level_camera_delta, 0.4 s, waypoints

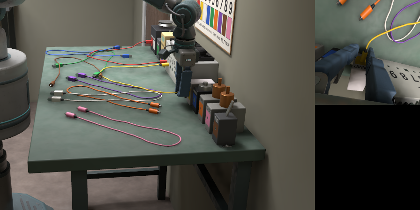R 93 477 1363, -1 100 6, -19 -6 98, 24. Base. Camera 520, 1 36 93, 100 -4 0

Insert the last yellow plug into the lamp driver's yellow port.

R496485499501500501500 B499500500
